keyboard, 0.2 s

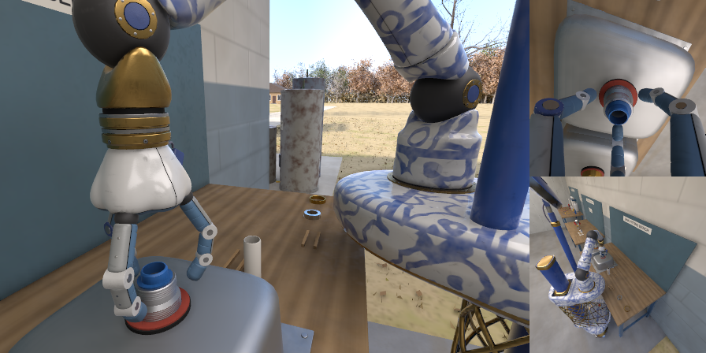R -121 189 262, 0 100 0, 85 0 -53, 68, tips 0 -42 147, 36 21 147, -36 21 147. Base. Camera 349, 0 27 96, 100 0 0

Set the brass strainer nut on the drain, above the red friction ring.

> d1 r30 w11 e4 z2
